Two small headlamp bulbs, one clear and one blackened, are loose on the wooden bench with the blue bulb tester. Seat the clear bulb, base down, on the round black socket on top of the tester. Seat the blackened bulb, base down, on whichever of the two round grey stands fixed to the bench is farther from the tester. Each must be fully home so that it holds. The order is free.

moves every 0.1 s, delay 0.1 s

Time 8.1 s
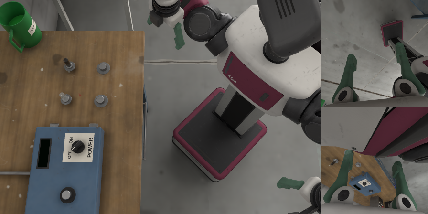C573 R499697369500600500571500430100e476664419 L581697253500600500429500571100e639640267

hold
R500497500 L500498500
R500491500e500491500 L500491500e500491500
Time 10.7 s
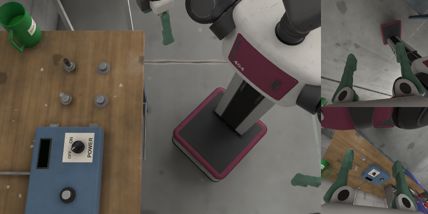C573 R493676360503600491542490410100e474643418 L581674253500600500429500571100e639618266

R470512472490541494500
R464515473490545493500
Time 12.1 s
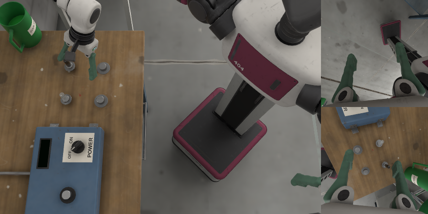C573 R429720353467589469419490557100e472669423 L581674253500600500429500571100e639618266

R479531533495531500500
R484527531496526501500
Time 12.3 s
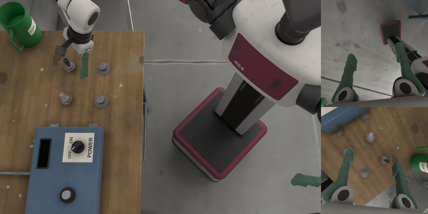C573 R423727360461588475437494577100e474672425 L581674253500600500429500571100e639618266

R488522527496521501500
R491516522497516501500
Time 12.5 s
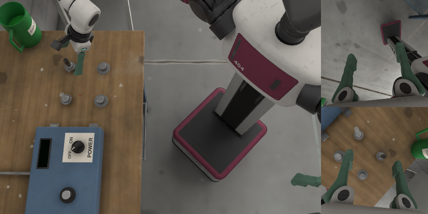C573 R419734367456588480454497589100e476674427 L581674253500600500429500571100e639618266

R494511516498511501500
R497506509499506500500
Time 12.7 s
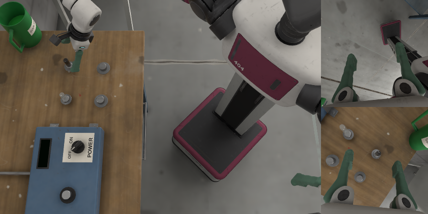C573 R417737372453587483465499594100e477675428 L581674253500600500429500571100e639618266

R499502503
hold
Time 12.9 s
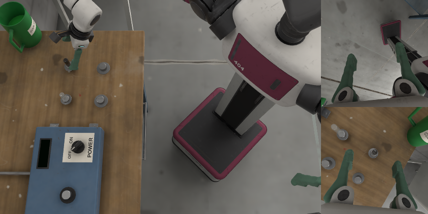C573 R416739374452587485470500595100e477675428 L581674254500600500429500571100e639618266

R501500500
hold
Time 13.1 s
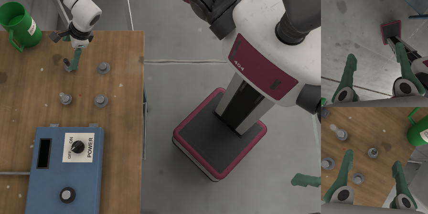C573 R416739374452587485470500596100e477675428 L581674253500600500429500571100e639618266

R500500500500500500460
R497505499500500500460
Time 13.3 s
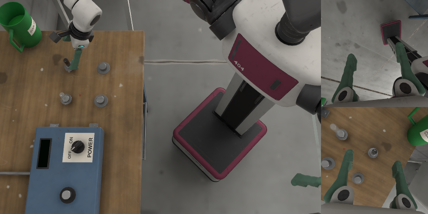C573 R416739374452587485470500596100e477675428 L581674253500600500429500571100e639618266

R494512498500500500460
R490519496500500500460
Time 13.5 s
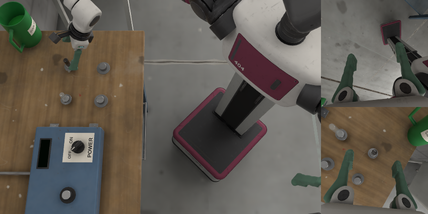C573 R415741374452587485470500596096e477677428 L581674253500600500429500571100e639618266

R487524495500500500460
R488523496500500500466
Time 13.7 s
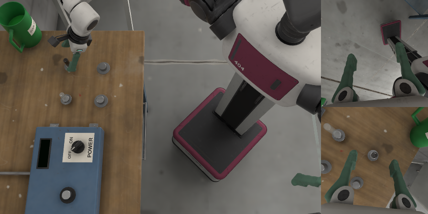C573 R413745373453587485470501596079e477684426 L581674253500600500429500571100e639618266

R491519496500500501460
R494513497500500501460
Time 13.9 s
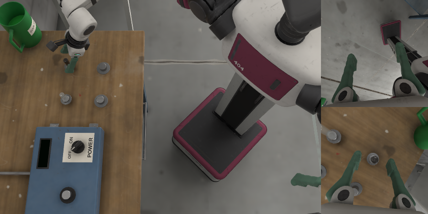C573 R410750372453587485470501595061e477691424 L581674253500600500429500571100e639618266

R496508499501500500460
R498504500500500500460
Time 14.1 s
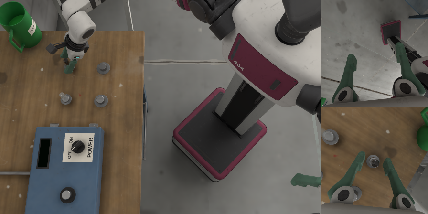C573 R409753372453587485470500595039e477696421 L581674253500600500429500571100e639618266

R500501500500500500461
hold
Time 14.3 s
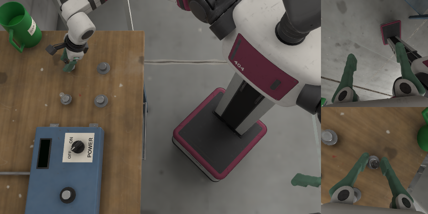C573 R409754372453587485470500595025e477696421 L581674253500600500429500571100e639618266

hold
hold
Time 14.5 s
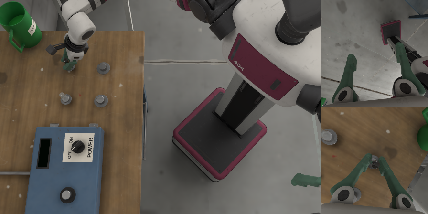C573 R409754372453587485470500595016e477696421 L581674253500600500429500571100e639618266

hold
R501493500500503501500
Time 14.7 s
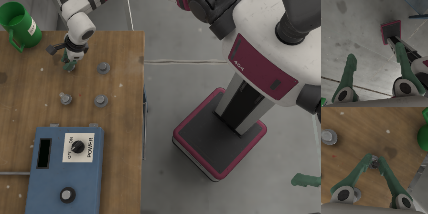C573 R409754372453587485470500595015e477696421 L581674253500600500429500571100e639618266

R503486500500506501500
R509482500500510500500
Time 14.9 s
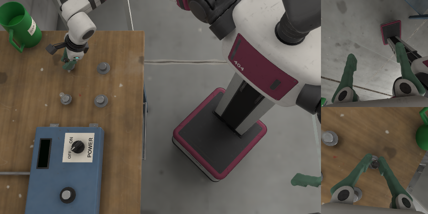C573 R409752372451586487473500596015e477695421 L581674253500600500429500571100e639618267

R515482500500514499500
R519485499500516499500
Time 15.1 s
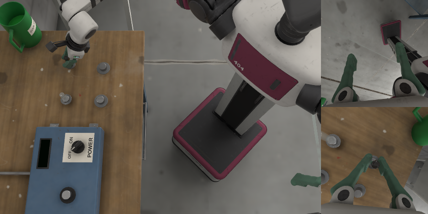C573 R411748372451586491482500598015e476692422 L581674253500600500429500571100e639618267

R520488499500516500500
R518491499500515500500
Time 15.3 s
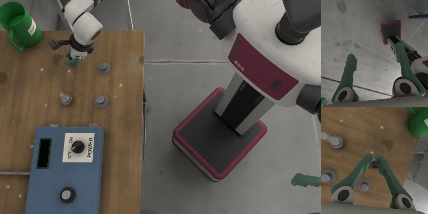C573 R416745372450587497494500600015e476689423 L581674253500600500429500571100e639618267

R516494500500513499500
R512497500500509499500
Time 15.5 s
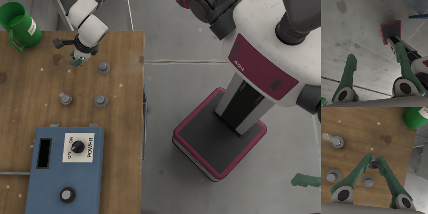C573 R420743371450586502505500600015e475688423 L581674253500600500429500571100e639618267

R508498500500506500500
R504499500
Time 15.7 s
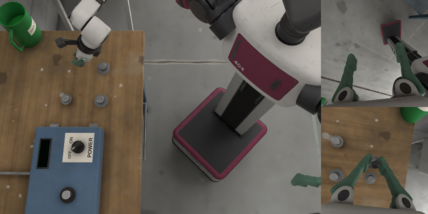C573 R422742372450587505511500599015e475689422 L581674253500600500429500571100e639618267

hold
hold
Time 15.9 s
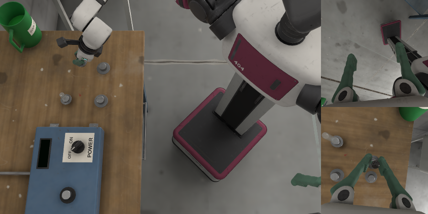C573 R423742371450586506512500599015e475689422 L581674253500600500429500571100e639618267

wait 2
R509500500
R519501501
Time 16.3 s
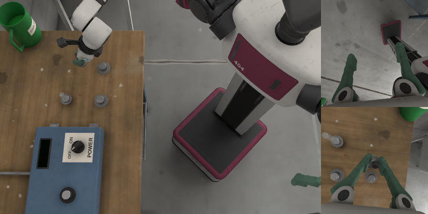C573 R424742371450586506512500599015e475689423 L581674253500600500429500571100e639618267

R526501503
R530502503
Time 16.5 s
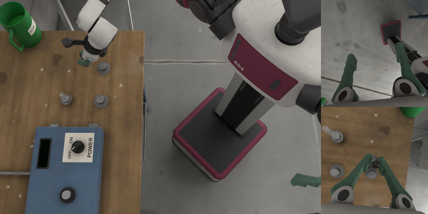C573 R430743372450586506512500599015e477687425 L581674253500600500429500571100e639618267

R528505502
R521509502
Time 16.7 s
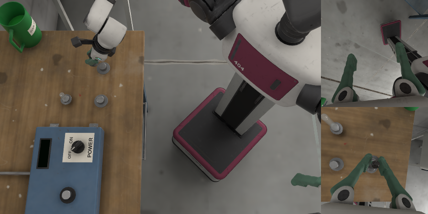C573 R435743372449586506512500599015e477686426 L581674253500600500429500571100e639618267

R512511501
R504510501
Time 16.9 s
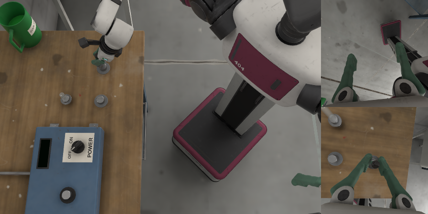C573 R439745373450586506512500599015e479687427 L581674253500600500429500571100e639618267

R501509500
R500508500
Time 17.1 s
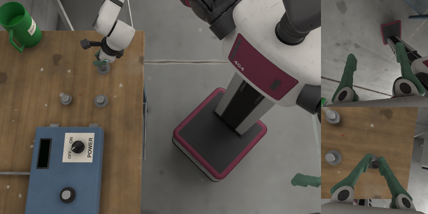C573 R439748373450586506512500599015e480691427 L581674253500600500429500571100e639618266

hold
hold
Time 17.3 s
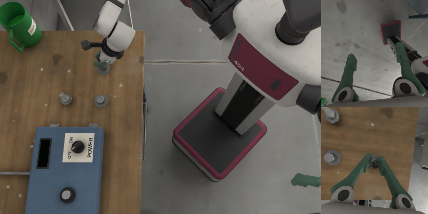C573 R439748373450586506512500599015e481691427 L581674253500600500429500571100e639618266

R500503500500501499500
hold
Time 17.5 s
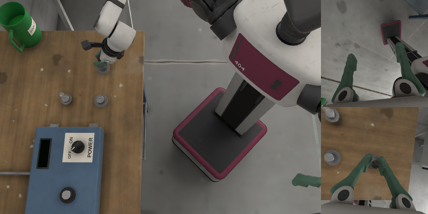C573 R439748373450586506512500599015e481692427 L581674253500600500429500571100e639618266

R500503500500500499500
hold
hold
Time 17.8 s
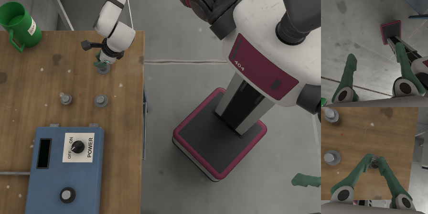C573 R439748373450586507513500599015e481692427 L581674253500600500429500571100e639618266

R500505500
R500506501
R500507501
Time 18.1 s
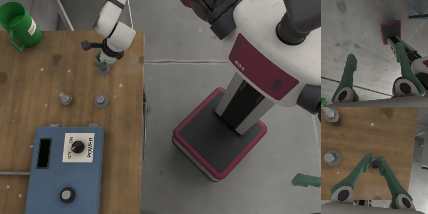C573 R439748373450586507513500599015e481692427 L581674253500600500429500571100e639618266

R500508501
hold
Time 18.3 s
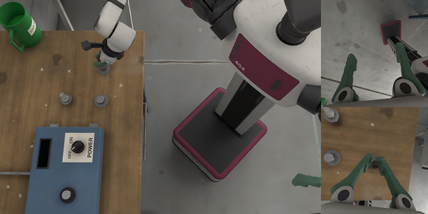C573 R439749373450586506512500599015e481692427 L581674253500600500429500571100e639618266

hold
hold
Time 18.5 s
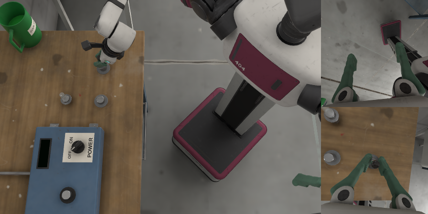C573 R439749373449586506512500599015e481693427 L581674253500600500429500571100e639618266

R500505501
R500503501
R500502501
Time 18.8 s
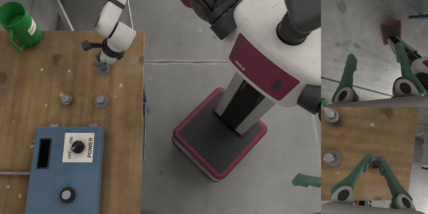C573 R439749373450586506512500599015e481692427 L581674253500600500429500571100e639618266

R500501500500500499519
hold
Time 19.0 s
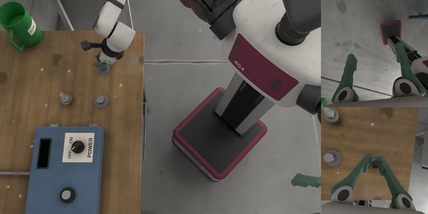C573 R439749373450587506512500599015e481692427 L581674253500600500429500571100e639618267

hold
hold
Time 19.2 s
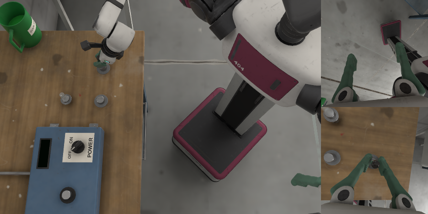C573 R439749373450587506512500599016e481692427 L581674253500600500429500571100e639618267

R500500500
hold
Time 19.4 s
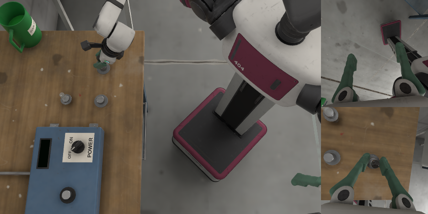C573 R439749373451587506513500599029e481692427 L581674253500600500429500571100e639618267

hold
hold
R500490500500498501526
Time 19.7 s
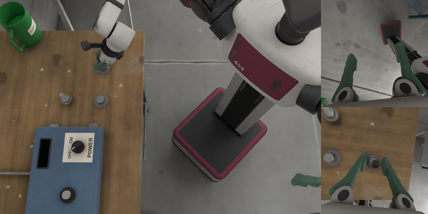C573 R439749373451587506513500599034e481692427 L581674253500600500429500571100e639618267

R499479499500496501500
R497468496500492502500
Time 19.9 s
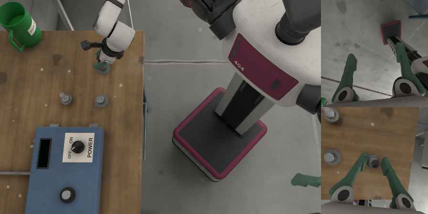C573 R439747373450586506511500599034e480690427 L581674253500600500429500571100e639618267

R493462491500488503500
R487472482500484504500
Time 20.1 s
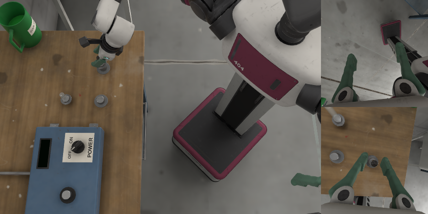C573 R439740372449586503506500600034e478680428 L581674254500600500429500571100e639618267

R480488474500483504500
R476500470499482504500
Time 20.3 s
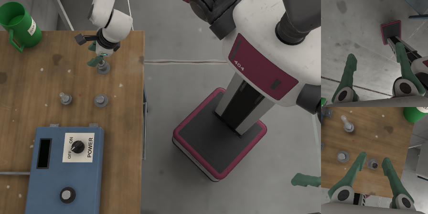C573 R436733368446584497494500600046e476672427 L581674253500600500429500571100e639618267

R475507470498482505500
R476511470498482505500
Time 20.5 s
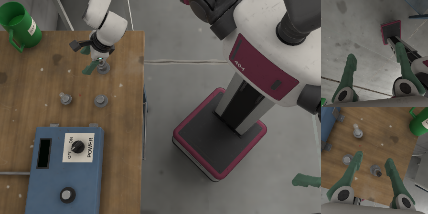C573 R431733362445583490481500598060e475678425 L581674253500600500429500571100e639618266

R477512470498482505500
R480512473498484505500
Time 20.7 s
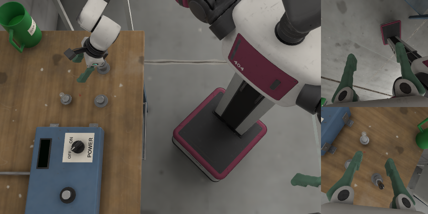C573 R425735355444581481468500595060e475687423 L580674253500600500429500571100e639618266

R483511476498486504500
R487508482499490503500
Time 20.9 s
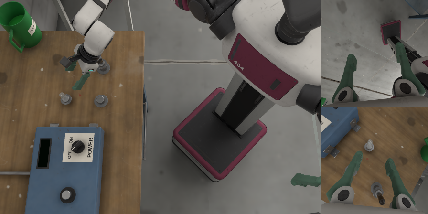C573 R421738349445579473456500590060e475694419 L581674253500600500429500571100e639618266

R492506489499494502500
R496504495499497501500
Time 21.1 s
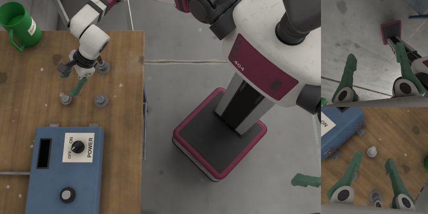C573 R417740345445577467448500585060e475699416 L581674253500600500429500571100e639618266

hold
hold
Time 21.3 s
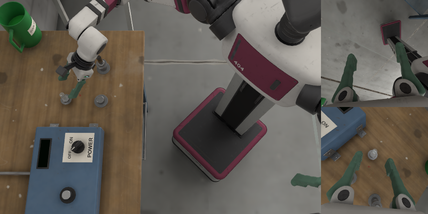C573 R416740344446577466447500585060e475700415 L581674253500600500429500571100e639618266

hold
hold
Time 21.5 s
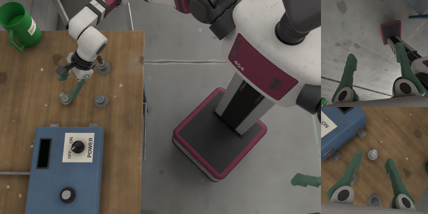C573 R417740344446577466447500585060e475700415 L581674253500600500429500571100e639618267

hold
R497506498500500500490
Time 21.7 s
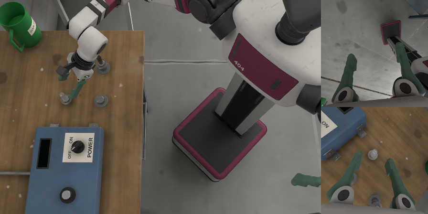C573 R417740344446577466447500585060e475700415 L581674253500600500429500571100e639618267

R493512495
R489518492
